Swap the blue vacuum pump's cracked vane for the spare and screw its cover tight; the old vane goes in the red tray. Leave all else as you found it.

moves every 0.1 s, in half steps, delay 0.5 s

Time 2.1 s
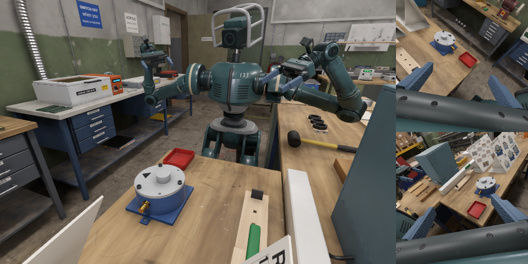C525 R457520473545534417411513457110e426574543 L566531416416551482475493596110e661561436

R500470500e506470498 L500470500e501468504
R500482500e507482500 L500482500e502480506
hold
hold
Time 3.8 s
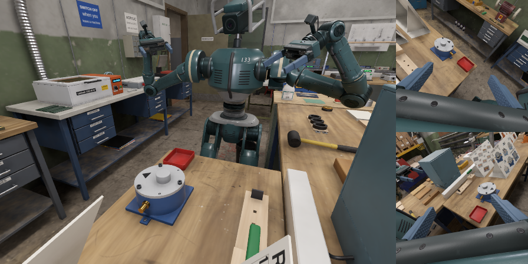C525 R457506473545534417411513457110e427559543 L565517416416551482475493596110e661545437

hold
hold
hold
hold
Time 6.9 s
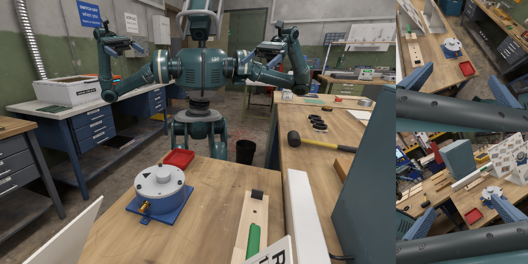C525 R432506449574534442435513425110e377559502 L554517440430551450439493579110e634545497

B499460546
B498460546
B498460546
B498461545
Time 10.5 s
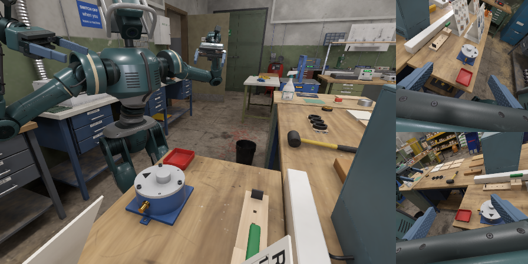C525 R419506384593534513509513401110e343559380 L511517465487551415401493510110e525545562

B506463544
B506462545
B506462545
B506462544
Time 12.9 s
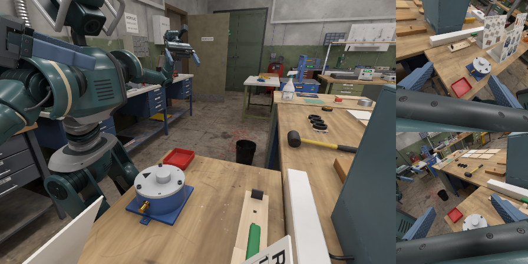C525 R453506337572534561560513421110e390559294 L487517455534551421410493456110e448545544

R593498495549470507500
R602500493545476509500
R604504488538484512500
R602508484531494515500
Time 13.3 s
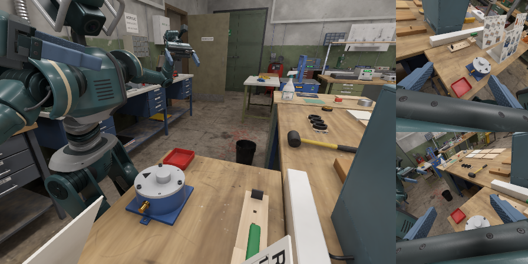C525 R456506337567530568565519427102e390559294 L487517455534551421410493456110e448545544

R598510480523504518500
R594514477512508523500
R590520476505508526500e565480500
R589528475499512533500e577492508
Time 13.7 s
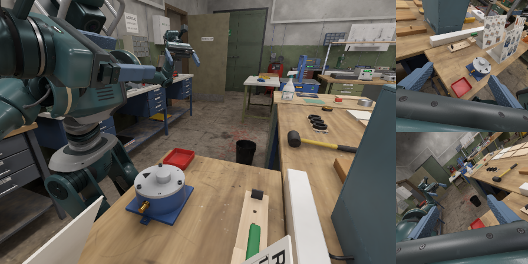C525 R477506335550508586576545452096e394555292 L487517455534551421410493456110e448545544

R594540475488514542500
R592550471476516552500
R586564467469520559500
R577580460460524563500
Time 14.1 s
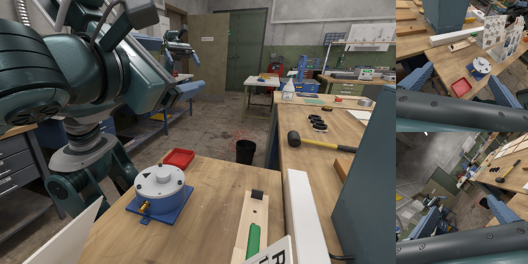C525 R498509330550503586567562459096e403545289 L487517455534551421410493456110e448545544

R565592454452528564500
R551600452444530563500
R536606452440528558500
R522606451441524554500
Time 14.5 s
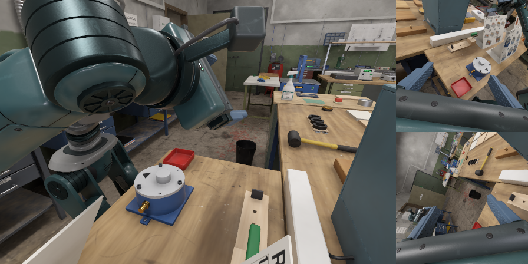C525 R517519324553529579539575447096e421542291 L487517455534551421410493456110e448545544

R507608451442518551500
R494600457444512548500
R486578467453508542500
R486550478466506532500
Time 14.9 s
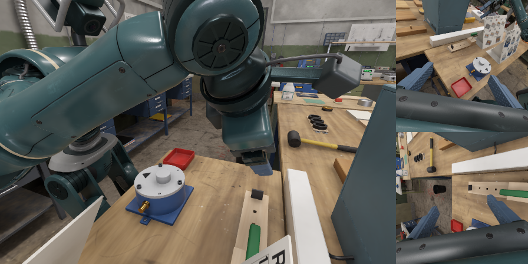C525 R530540315541576551493558419096e439532298 L487517455534551421410493456110e448545544

R491522489481504517500
hold
hold
hold
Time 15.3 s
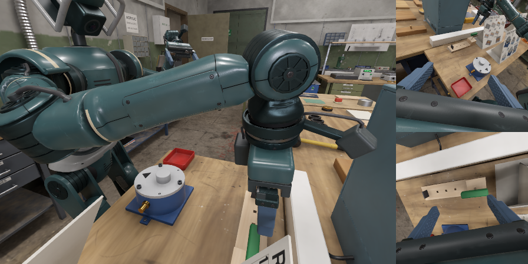C525 R531563306511599512469515406096e451527307 L487517455534551421410493456110e448545544

R497520499
R495544498
R495558498
R497560499
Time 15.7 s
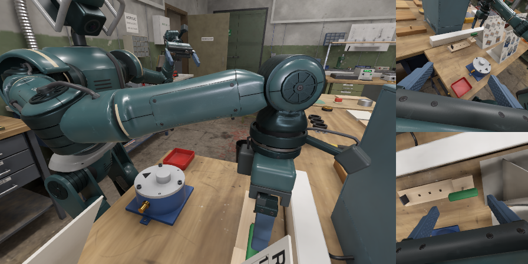C525 R529567303500600500466500406096e456527312 L487517455534551421410493456110e448545544

R498558501
R500554500
R500548500
R501540502
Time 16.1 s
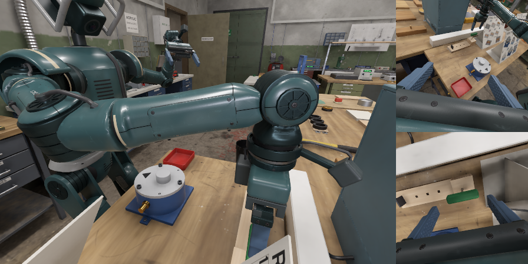C525 R528573303500600500466500406096e455529311 L487517455534551421410493456110e448545544

R501524502
hold
hold
hold
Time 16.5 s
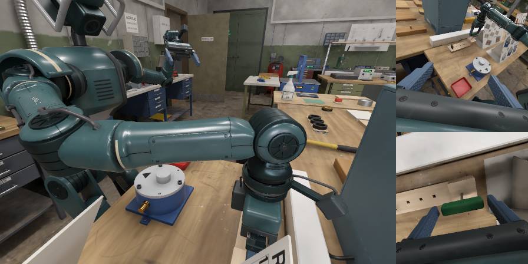C525 R528586303500600500466500406096e454535310 L487517455534551421410493456110e448545544

R499500498502500499460
R499500498502500499460
R500500500500500500460
R501500502500500500460
R500500500500500500490
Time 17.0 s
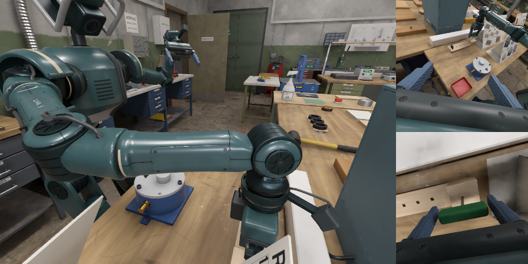C525 R528590303500600500466500406096e454537310 L487517455534551421410493456110e448545544

R500500500500500500490
R500488500500500500490
R500466500
R500440500
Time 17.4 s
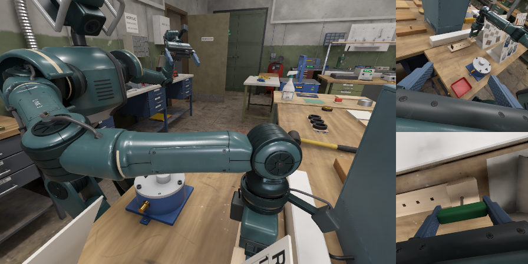C525 R528590303500600500466500406080e453537310 L487517455534551421410493456110e448545544

R500418500
R496406506
R490404517
R474424540500510500500
R452456566500528500500
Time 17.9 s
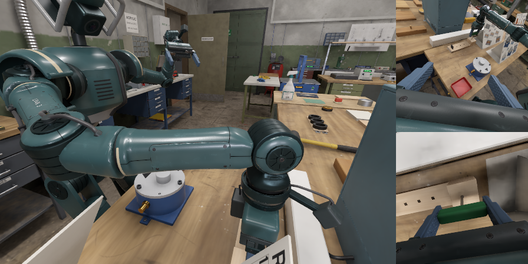C525 R528585303500600500466500406080e454534310 L487517455534551421410493456110e448545544

R439482581500542500500e460500463
R434496589501546502500e462488466
R433500592503546501500e470490476
R432500595503548501500e479490481
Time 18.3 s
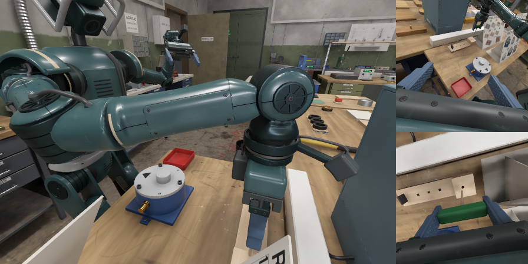C525 R527568305501600500466501406079e454528309 L487517455534551421410493456110e448545544

R434502594503548501500e483490492
R433500592503546501500e494494496
R436500589501546502500
R442500584501548502500
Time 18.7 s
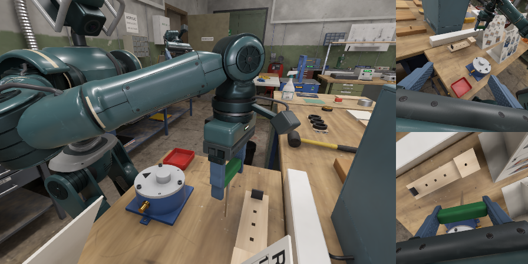C525 R516561321501600499442500418079e446527302 L487517455534551421410493456110e448545544

R452500571503548501500
R464500553502546499500
R477500532502536499500
R490500513501518502500
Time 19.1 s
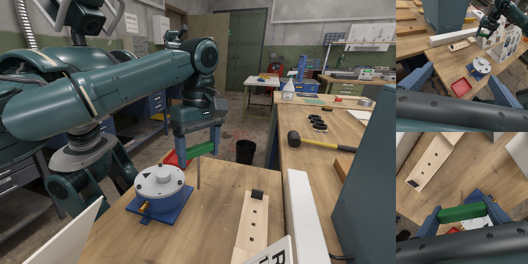C525 R502561341501600500418501443079e442525300 L487517455534551421410493456110e448545544

hold
hold
hold
R500512500
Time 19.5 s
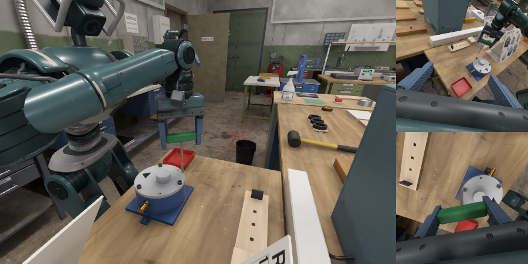C525 R491561356501600500403501475079e444525301 L487517455534551421410493456110e448545544

R499524498
R496530495
R496530495
R499526498
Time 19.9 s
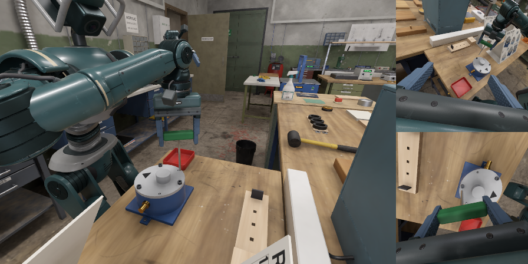C525 R490561358500600500402500483079e445525301 L487517455534551421410493456110e448545544

R500520500
R500518500
R500518500
R500512500
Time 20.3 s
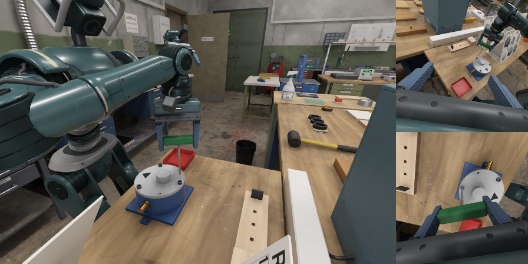C525 R490565358500600500402500482079e444527301 L487517455534551421410493456110e448545544

hold
hold
R500504500502454499500
R500502500500408500500
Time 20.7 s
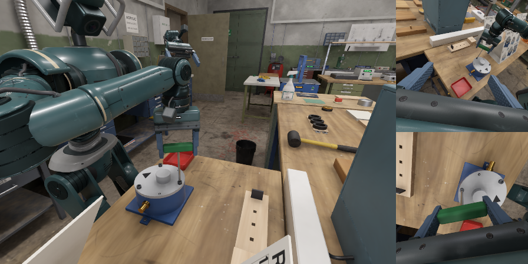C525 R490570357500600500402500482080e443529300 L487517455534551421410493456110e448545544

R501502502500388500500
R501502502501388502500e500496500
R501502502501388502500
R501502502500388500500
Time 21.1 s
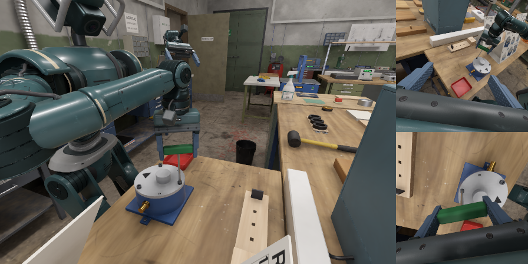C525 R490571357500600500402500479080e443529300 L487517455534551421410493456110e448545545

R501502502500388500500
R501502502501388502500
R501502502501388502500
R501502502500388500500
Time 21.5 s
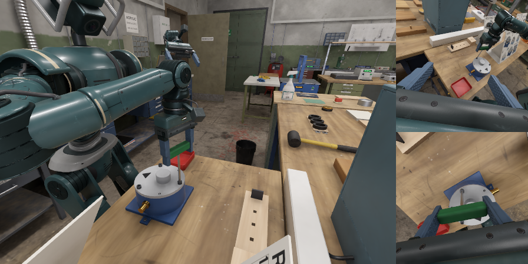C525 R490571357500600500448500414079e443529300 L487517455534551421410493456110e448545545

R499502503500388500500
R498502501500388500500e497498497
R500502500501390502500
R500502500501390502500
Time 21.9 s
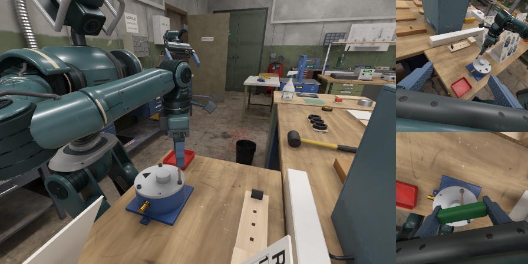C525 R490571357500600500529500404079e443529300 L487517455534551421410493456110e448545545

R500502500501388502500
R498502501500388500500
R498502501500388500500
R500502500501388502500e500496500
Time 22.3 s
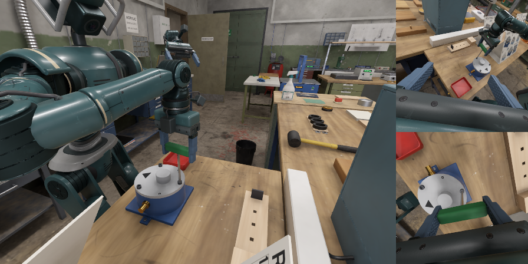C525 R490571358500600500591499458079e443529300 L487517455534551421410493456110e448545545

R500502500501388502500
R500502500501390502500
R500502500500390500500
R500502500500388500500
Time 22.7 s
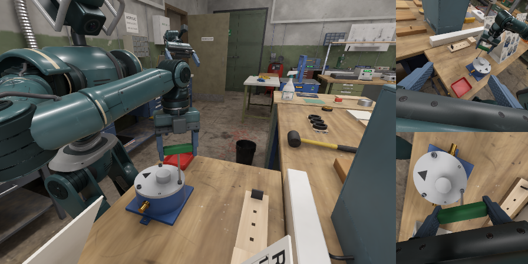C525 R489571358501600500592500539079e443530300 L487517455534551421410493456110e448545545

R500502500501388502500
R500502500501396502500
R500502500500434500500
hold
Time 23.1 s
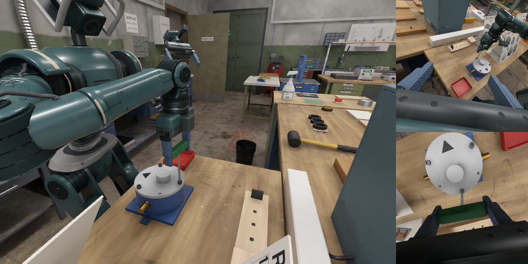C525 R489571357500600500534500594079e443529300 L487517455534551421410493456110e448545544

hold
hold
R500496500501516502500e499490498
R500488500500538500500
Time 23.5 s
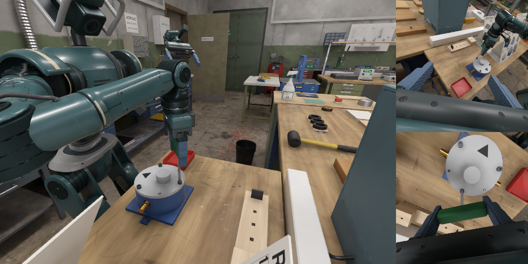C525 R489571357500600500458500591079e443530300 L487517455534551421410493456110e448545545

R500486500500570500500
R501492502500596500500
R501498502502604499500
R500500500502604499500
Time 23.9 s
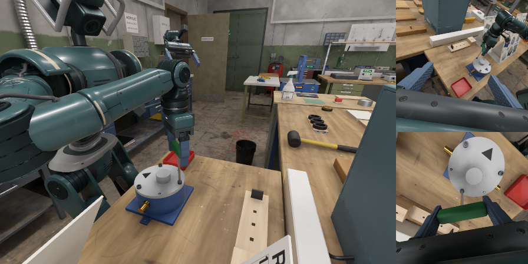C525 R489571357500600500455500589079e443530300 L487517455534551421410493456110e448545545

R500500500500604500500
R501498502500602500500
R501500502499602498500e499492498
R500500500499602498500
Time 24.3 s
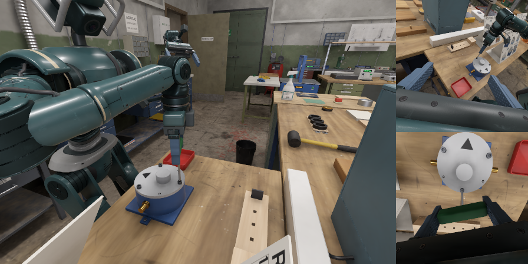C525 R489569357500600500511500599079e443528300 L487517455534551421410493456110e448545545

R500498500502602499500
R500500500502602499500
R502500499500602500500
R502500499500602500500
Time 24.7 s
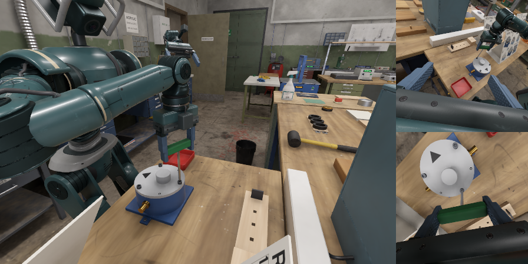C525 R489569358500600500577500564079e443529300 L487517455534551421410493456110e448545545

R500500500500602500500
R500500500500602500500
R500500500499602498500e500494500
R500500500499604498500
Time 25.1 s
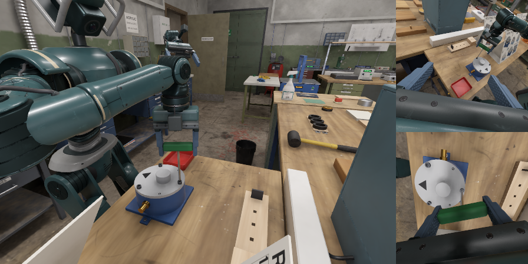C525 R490569357500600500600500492079e443528300 L487517455534551421410493456110e448545545

R500498500502604499500
R500500500502602499500
R500500500500602500500
R500500500500602500500
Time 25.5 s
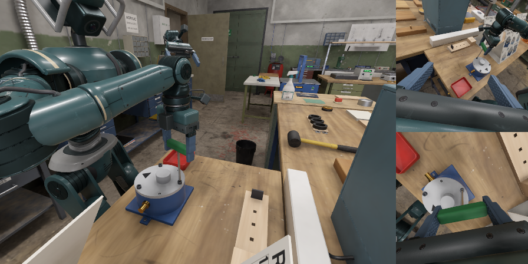C525 R490569357500600500567500425079e443528300 L487517455534551421410493456110e448545545

R499500498500602500500e500494500
R499500498500602500500
R500498500500602500500
R500500500500602500500
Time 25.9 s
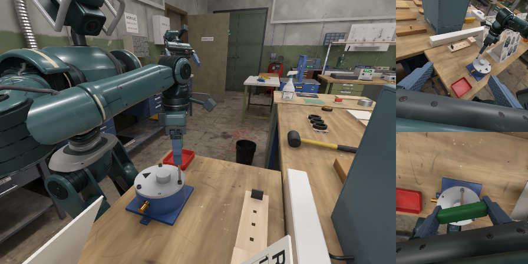C525 R490569357500600500496500400079e443528300 L487517455534551421410493456110e448545545

R500500500499604498500
R499502498499600498500e496492495
R498508501500576500500
R498514501502550499500
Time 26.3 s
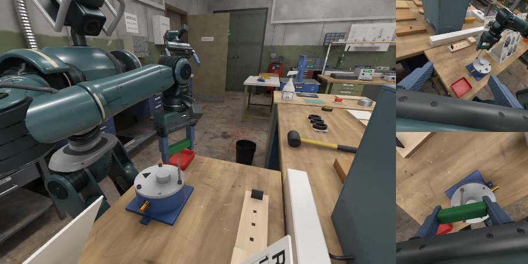C525 R490569357500600500428500431079e443527300 L487517455534551421410493456110e448545544

R500512500500524500500
R500504500501508502500
hold
hold
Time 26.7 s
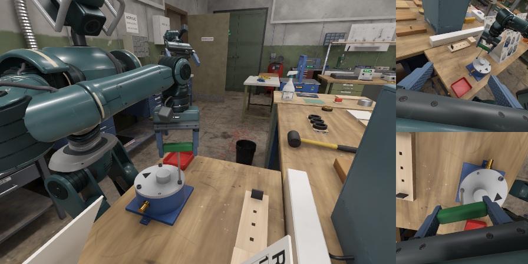C525 R490569357500600500400500498079e443527300 L487517455534551421410493456110e448545545

R500502500500454500500
R500502500500408500500
R500502500500390500500
R502502499500388500500
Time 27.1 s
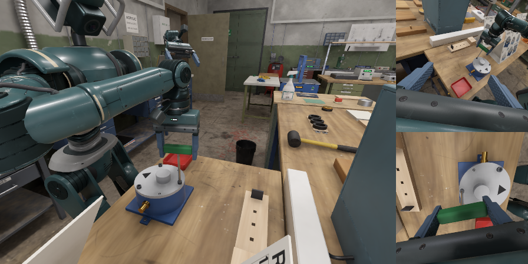C525 R490571357500600500401500514080e443527300 L487517455534551421410493456110e448545545

R503502501501388502500
R503502501500390500500
R501502502500390500500
R501502502500388500500e500498500
